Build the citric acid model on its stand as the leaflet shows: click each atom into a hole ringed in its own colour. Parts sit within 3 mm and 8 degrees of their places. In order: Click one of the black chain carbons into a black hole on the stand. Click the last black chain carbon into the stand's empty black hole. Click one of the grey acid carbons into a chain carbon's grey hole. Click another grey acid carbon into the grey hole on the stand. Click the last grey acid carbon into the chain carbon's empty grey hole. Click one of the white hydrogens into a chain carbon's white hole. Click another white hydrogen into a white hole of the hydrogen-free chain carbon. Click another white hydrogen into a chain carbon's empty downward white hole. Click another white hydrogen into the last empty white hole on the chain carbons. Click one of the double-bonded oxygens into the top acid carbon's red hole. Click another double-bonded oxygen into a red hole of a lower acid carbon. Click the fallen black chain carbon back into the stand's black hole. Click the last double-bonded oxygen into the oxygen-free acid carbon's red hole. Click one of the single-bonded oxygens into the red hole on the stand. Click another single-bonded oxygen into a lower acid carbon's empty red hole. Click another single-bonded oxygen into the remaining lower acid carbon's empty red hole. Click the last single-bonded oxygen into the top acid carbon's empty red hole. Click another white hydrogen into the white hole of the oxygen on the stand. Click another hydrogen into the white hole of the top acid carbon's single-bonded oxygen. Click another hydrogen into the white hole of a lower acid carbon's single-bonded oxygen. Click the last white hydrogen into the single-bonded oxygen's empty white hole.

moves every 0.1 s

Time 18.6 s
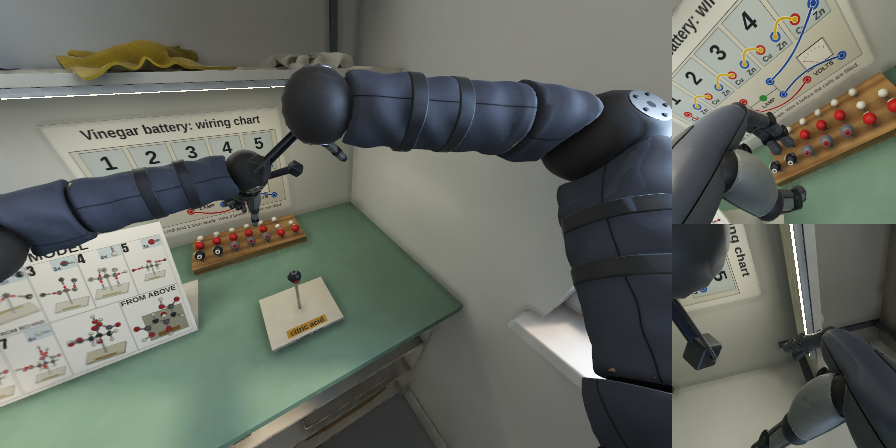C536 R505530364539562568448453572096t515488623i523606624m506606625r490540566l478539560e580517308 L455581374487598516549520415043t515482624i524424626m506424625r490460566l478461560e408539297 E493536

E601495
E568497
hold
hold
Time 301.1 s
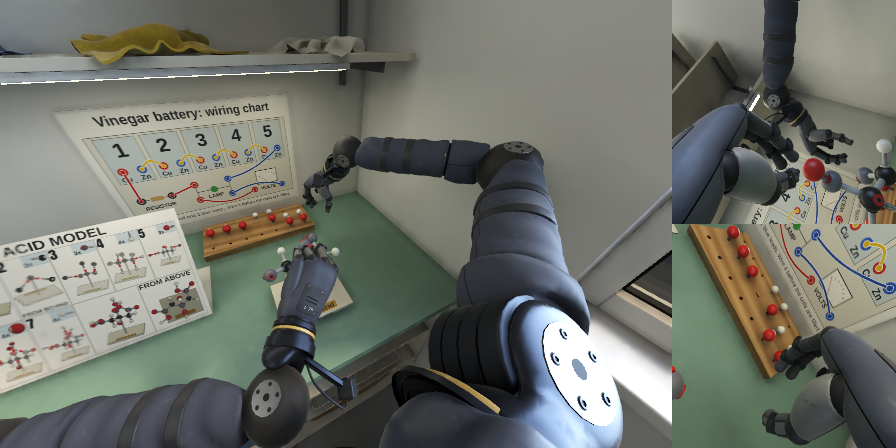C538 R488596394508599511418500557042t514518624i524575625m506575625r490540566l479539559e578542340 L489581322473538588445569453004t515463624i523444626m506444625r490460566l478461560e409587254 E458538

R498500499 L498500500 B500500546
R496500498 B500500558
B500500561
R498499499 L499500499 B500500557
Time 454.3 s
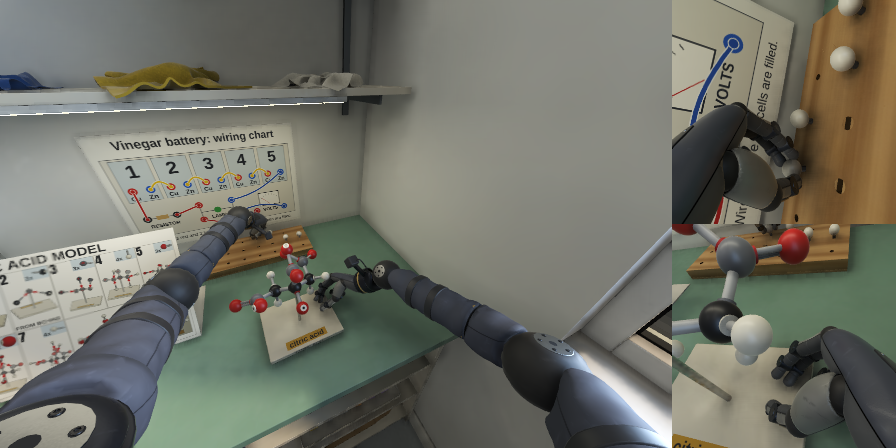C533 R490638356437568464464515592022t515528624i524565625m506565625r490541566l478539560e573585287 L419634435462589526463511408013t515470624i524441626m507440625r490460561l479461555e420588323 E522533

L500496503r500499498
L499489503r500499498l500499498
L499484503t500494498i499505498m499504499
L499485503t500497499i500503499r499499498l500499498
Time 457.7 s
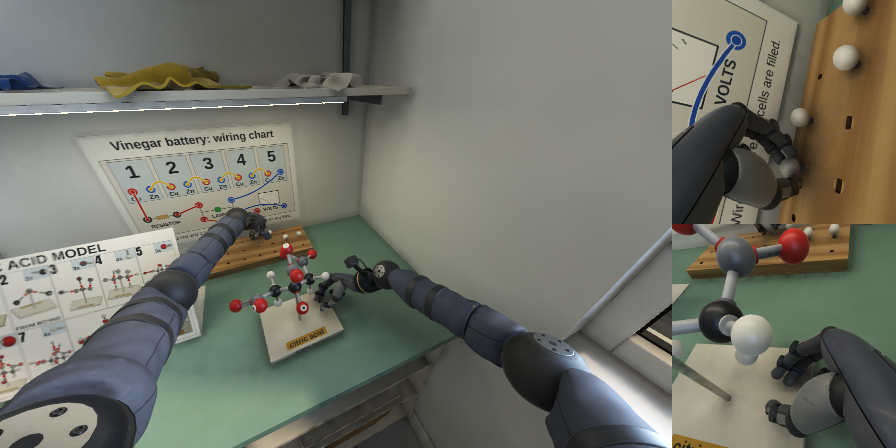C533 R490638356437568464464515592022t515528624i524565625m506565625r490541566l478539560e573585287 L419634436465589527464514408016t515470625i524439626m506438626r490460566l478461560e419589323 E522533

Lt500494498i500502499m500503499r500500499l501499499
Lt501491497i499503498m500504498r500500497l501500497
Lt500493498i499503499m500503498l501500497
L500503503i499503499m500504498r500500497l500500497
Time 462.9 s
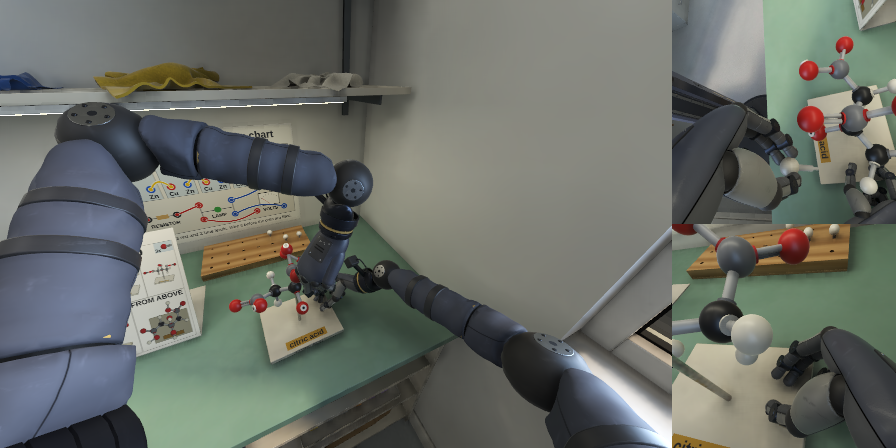C533 R490638356436568464464515592022t515528624i524565625m506565625r490541566l478539560e573585287 L493589330512594531567469568014t515468624i524439625m506438626r490457557l478458552e432518323 E522533

L485524482488506517500e521510510
L486521491491504514500e517511509
L489518500494502508500e509509506
L493515507497501503500
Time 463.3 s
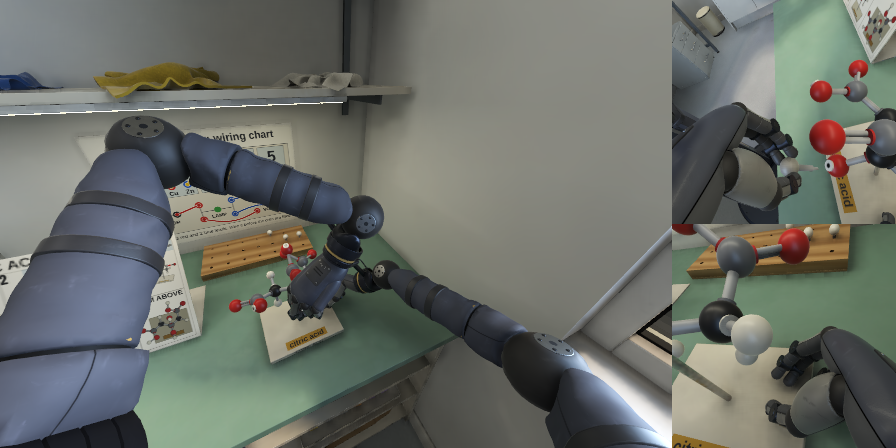C533 R490638356437568464464515592022t515528624i524565625m506565625r490541566l478539560e573585287 L487598323494598518575493566014t515468624i524439625m506438626r490457557l478458552e439522326 E522533

L496509507
L498504505i499504499m500506497r500499499l501500499
Rm497518506
hold
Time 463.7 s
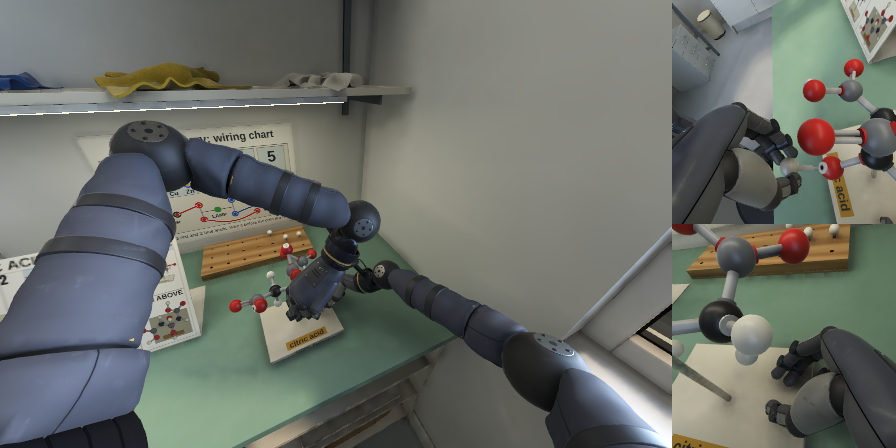C533 R490638356437568464464515592022t515528624i524565625m506565625r490541566l478539560e573585287 L486600324494598517575494565014t515468624i524440625m506438625r490457556l478458551e439523327 E522533

hold
L500502503
L500501503
L500500503
hold
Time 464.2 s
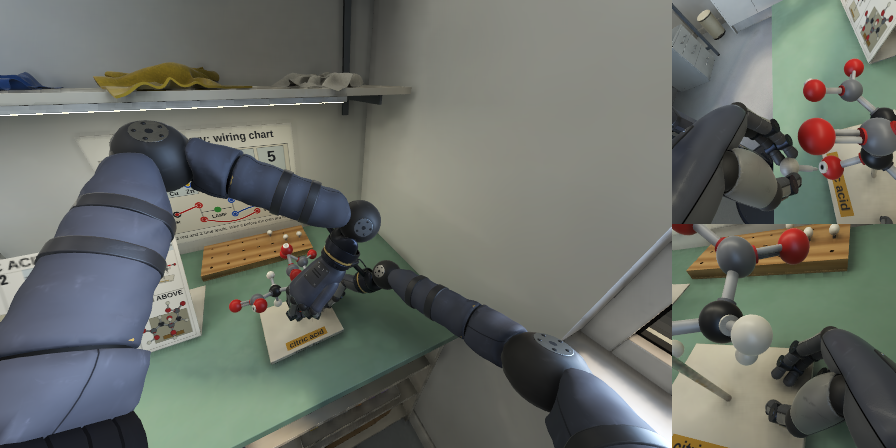C533 R490638356437568464464515592022t515528624i524565625m506565625r490541566l478539560e573585287 L486600324494598517575493565014t515468624i524440625m506439625r490457556l478458551e439523327 E522533

hold
hold
L499504505499499502500
L498505505499498504500
L499504504499498503500
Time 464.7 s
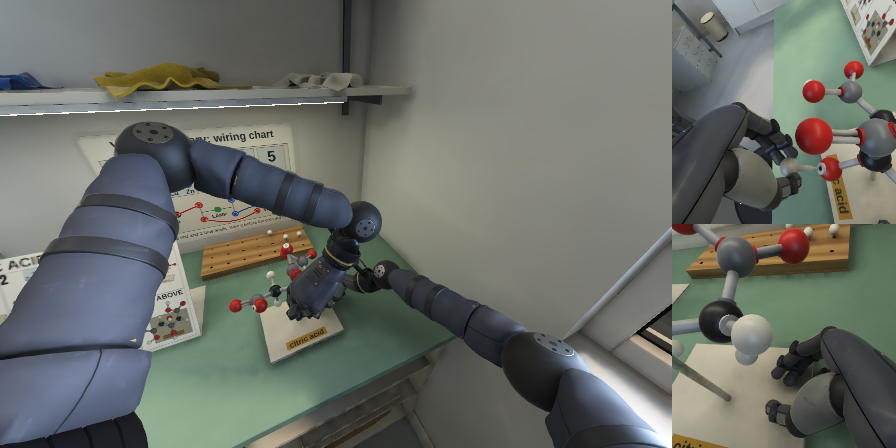C533 R490638356437568464464515592022t515528624i524565625m506565625r490541566l478539560e573585287 L486601325491598516575496566014t515468624i524440625m506439625r490457556l478458551e440524327 E522533

L499503504
L499503504
Rm496517506 L498504505
L498505506
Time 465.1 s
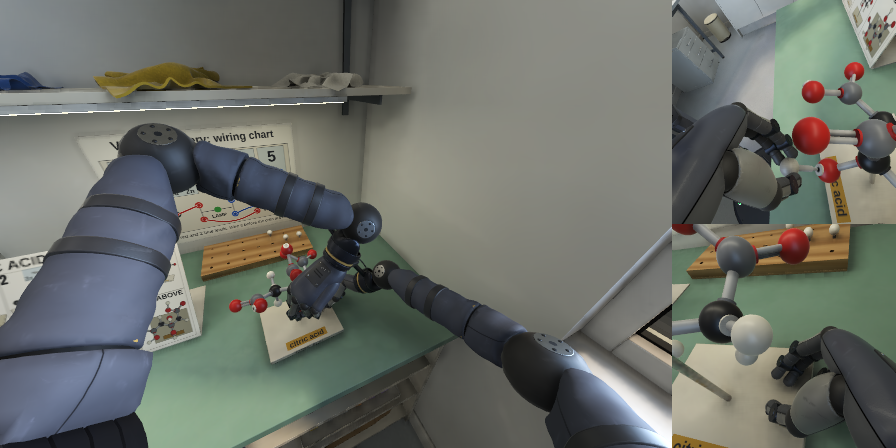C533 R490638356437568464464515592022t515528624i524565625m506565625r490541566l478539560e573585287 L485602325490598516574497567014t515468624i524440625m506439625r490457556l478458551e441524328 E522533

L498505506
L499505505
L499505505
hold
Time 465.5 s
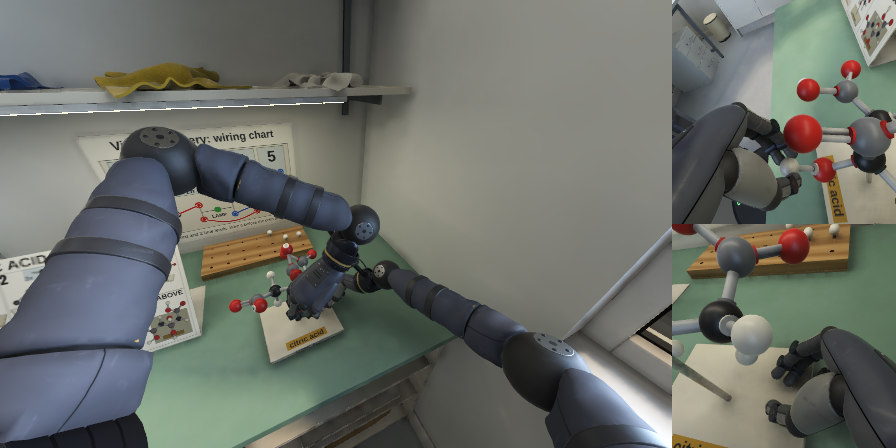C533 R490638356437568464464515592022t515528624i524565625m506565625r490541566l478539560e573585287 L485603326490598516574497567014t515468624i524440625m506439625r490457556l478458551e440525328 E522533

hold
hold
L498504504t500485496i498507498m500508497r500501501l500501501
L498506505t501477492i498511496m500512495
L497507506t501475491i498511496m499513494
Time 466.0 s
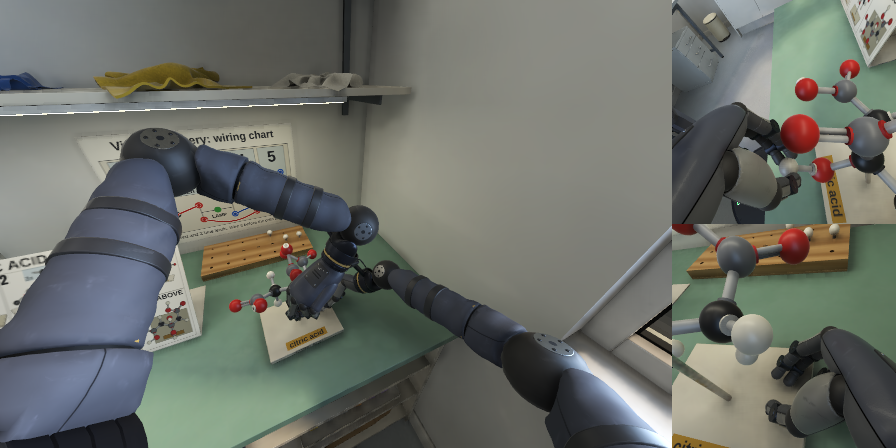C533 R490638356437568464464515592022t515528624i524565625m506566625r490541566l478539560e573585287 L485604327490598516574497567013t515468624i523441625m506439625r490458557l478459551e440526329 E522533

Rm497516506 L497508507t502476491r500499499
Ll500499499
hold
hold
Rm497515506 L498505505500500500500
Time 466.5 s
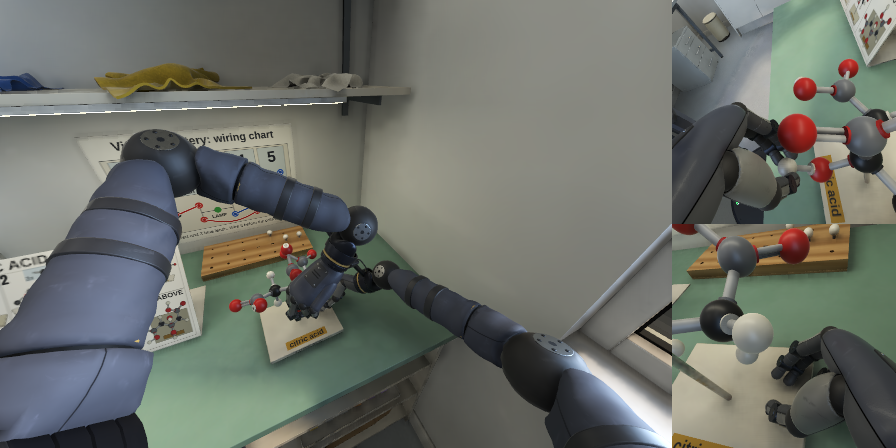C533 R490638356436568464464515592022t515528624i524565625m506566625r490541566l478539560e573585288 L484604327490598516574497567012t514467624i523441625m505439625r490457556l478458551e440526329 E522533

L499503504
Rm497514506 L500501503
L500500502
L500500502
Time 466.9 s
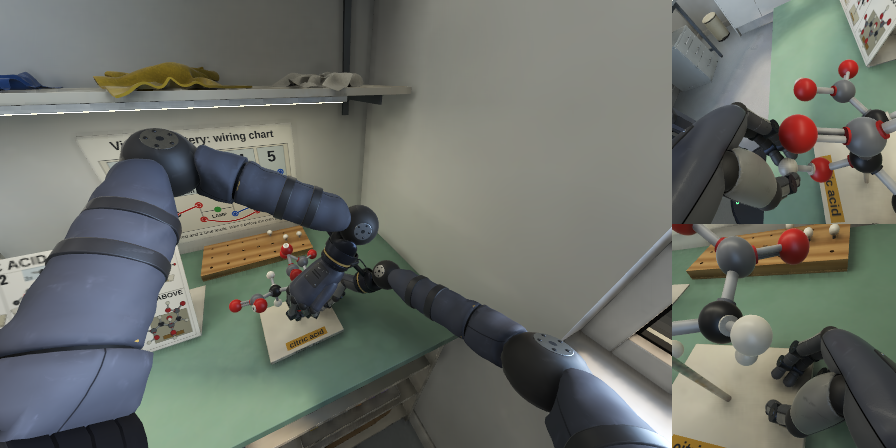C533 R490638356436568464464515592022t515528624i524565625m506564624r490541566l478539560e573585287 L485603327490598516574496567012t514467624i523441625m505439625r490457556l478458551e440526328 E522533

Le501496499
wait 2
Rm497516507 L500501502t502482494i499508497m500510496
L500502503t501494498i499503499m500503499
Rm497517507 Lt500501500i500499500m500499500
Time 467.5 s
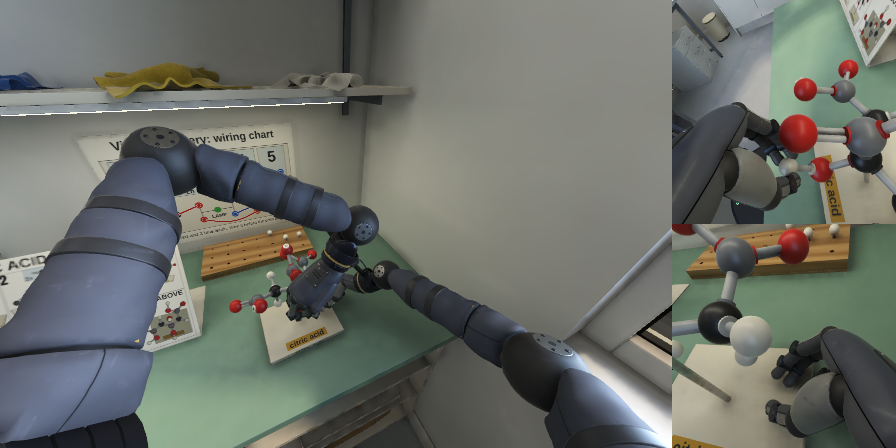C533 R490638356437568464464515592021t515528624i524565625m506564625r490541566l478539560e573585287 L485604327490598516574497567013t515468624i524441625m505439625r490457556l478458551e440525328 E522533

Lt500502500i500498500m500498500
Lt500503500i500497500m500497500
Lt500504500i500496500m500496500
Rm497518506 Lt500506500i500492500m500494500r500502503l501502503
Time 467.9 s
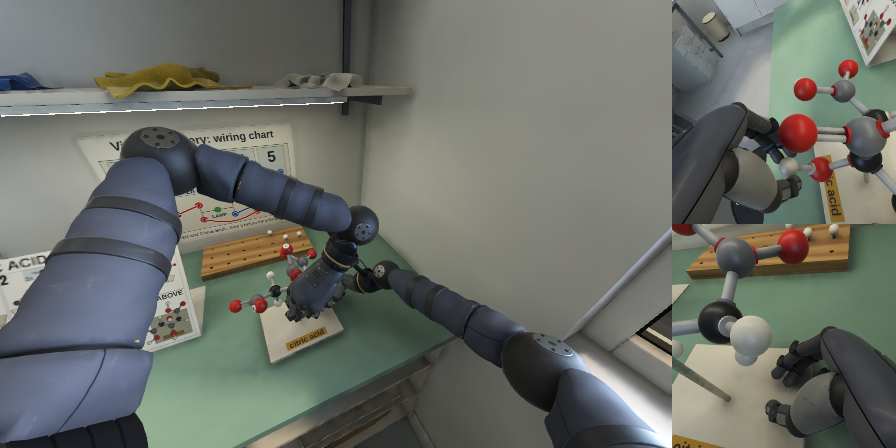C533 R490638356437568464464515592022t515528624i524565625m506564625r490541566l478539560e573585287 L485604327490598516574496567019t514471624i524438625m505436625r490457556l478458551e440525328 E522533

Lm501496500r500501503l501503505
Lr500502506l500501503
L500495502r500501503l501501505
L501486500
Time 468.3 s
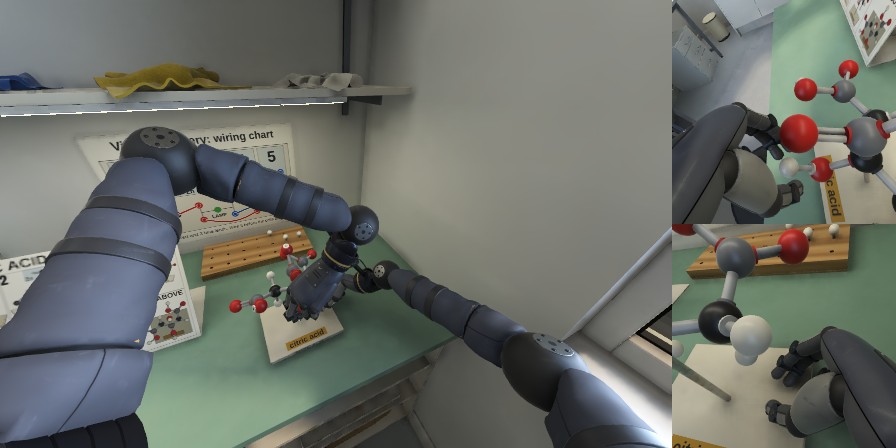C533 R490638356437568464464515592022t515528624i524565625m506565625r490541566l478539560e573585287 L485603327490598516574496567030t514476624i524431625m506431625r490459561l478460555e440525328 E522533

Rm496518506 L503481500500499496500r500500502l501501504
Rm496519506 L505482502502497492500t501501500i500499500m500498500
L508483506504492486500r500500502e479492491
L513484511505488480500r500500502e473494490
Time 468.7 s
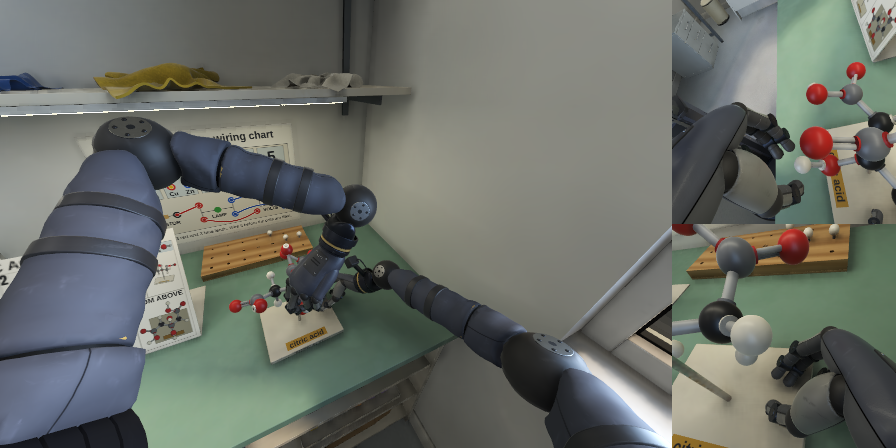C533 R490638356436568464464515592022t515528624i524565625m506565625r490541566l478539560e573585287 L488594327501598520569485571031t515477624i524430625m506430625r490459563l479461559e434521325 E522533

L515484517506486477500r500500502e470498490
L515485522507483477500
L512486528508480478500r500501501
L506487534508478480500
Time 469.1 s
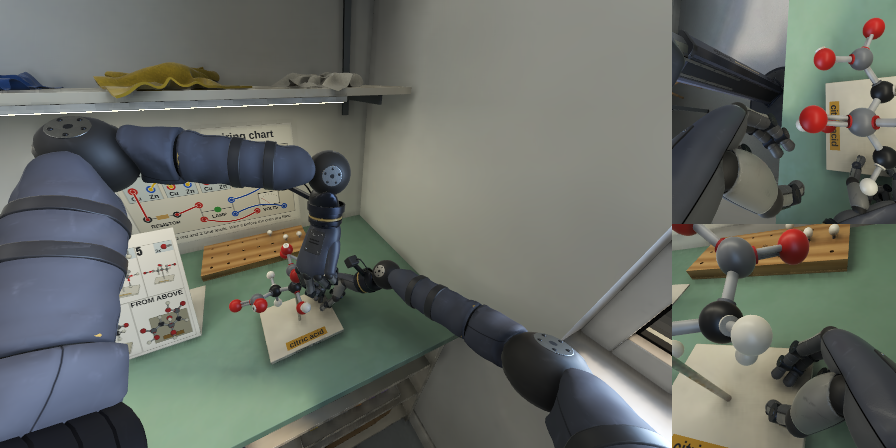C533 R490638356436568464464515592022t515528624i524565625m506565625r490541566l478539560e573585287 L495587335526591534540458582032t515477624i524430625m506429625r490459565l479461559e421522321 E522533

L498492539508477482500
L491498543508475485500e472509490
Rm497519506 L486504545507473487500e476509490
L483509546506472488500e479512492
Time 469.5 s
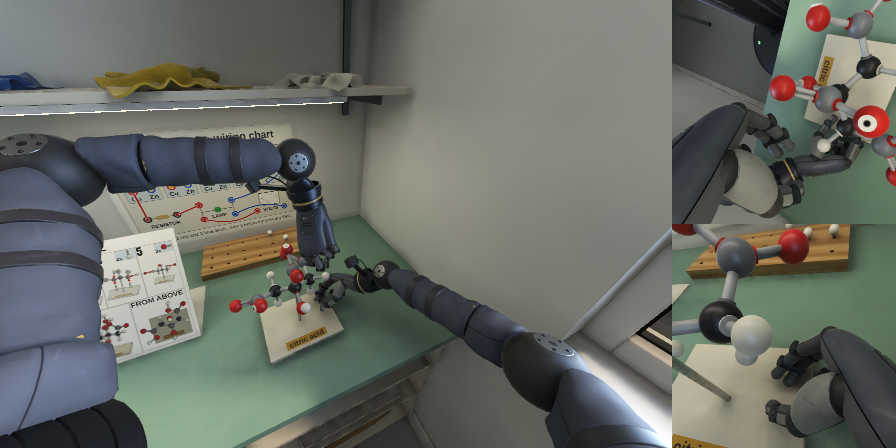C533 R490638356437568464464515592022t515528624i524565625m506565625r490541566l478539560e573585287 L493584353529578555496443582032t515477624i524430625m506429625r490460566l479461559e410526317 E522533

L482514546505472490500e483513495
L483517546504471491500e489511498
L484518545503471491500e493512500
Rm497520506 L484519544501471491500e493518502
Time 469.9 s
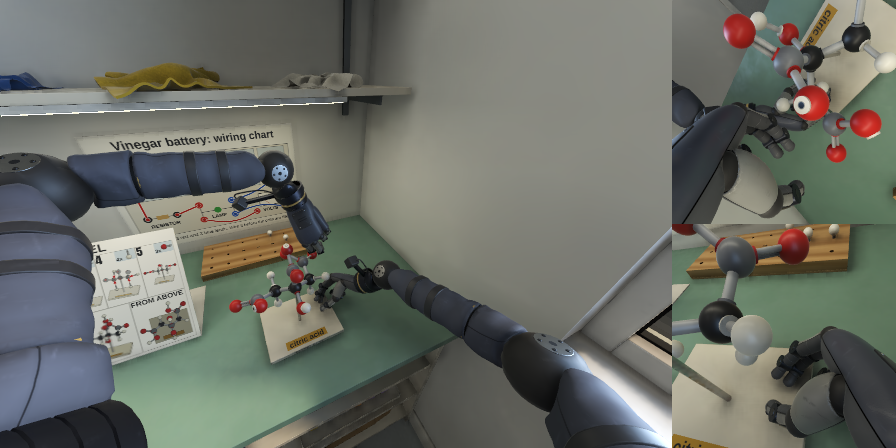C533 R490638356437568464464515592022t515528624i524565625m506565625r490541566l478539560e573585287 L485589372512571569455442568032t515477624i524430625m506429625r490460566l479461559e405531316 E522533

L483519543500471490500
L483519543499471489500
L483519543499471489500
Rm496520506 L483520542498472488500
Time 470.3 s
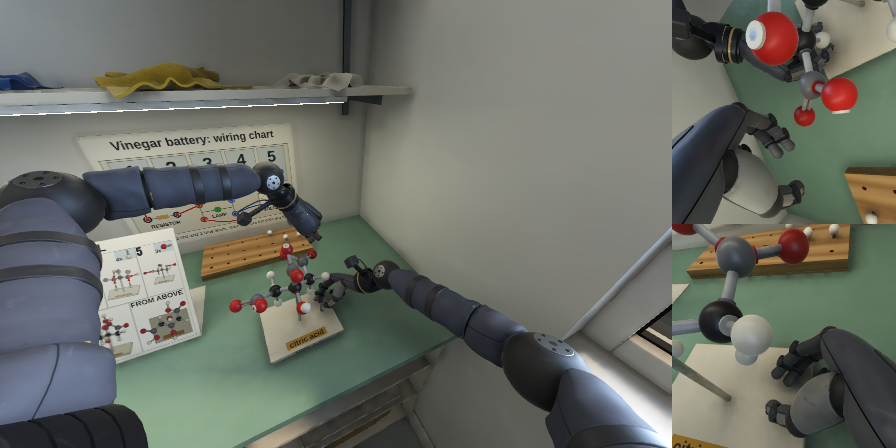C533 R490638356437568464464515592022t515528624i524565625m506565625r490541566l478539560e573585287 L476597389493572569422453540032t515477624i524430625m506429625r490460566l479461559e404538318 E522533

L483520542497473487500e506508506
L482520541497473487500e508507507
L481521541498472487500e508510508
L480522540498473486500e508512508
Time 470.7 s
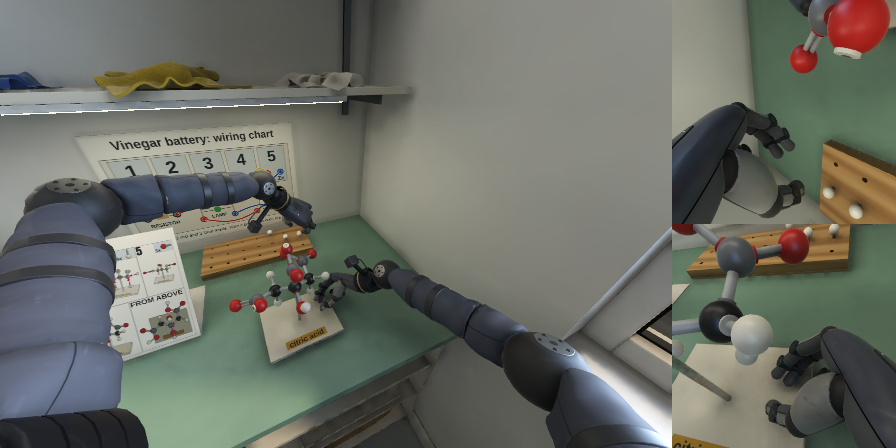C533 R490638356437568464464515592022t515528624i524565625m506565625r490541566l478539560e573585287 L468604406480577561404471505032t515477624i524430625m506429625r490460566l479461559e407542321 E522533

L480522538498473485500e509512508
L479523537498473484500e509514508
L480523535498475485500e510516508
L480523532498476486500e511516508
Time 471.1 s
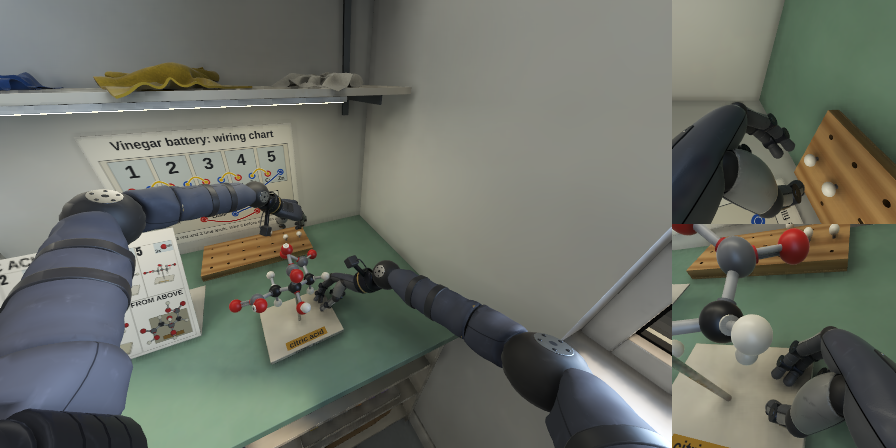C533 R490638356437568464464515592022t515528624i524565625m506565625r490541566l478539560e573585287 L458613420476584549406492467032t515477624i524430625m506429625r490460566l479461559e411548325 E522533

L483522527499479487500e510513506
Rm496519506 L487520522500482489500
L490518517500486491500
L493515513500490493500
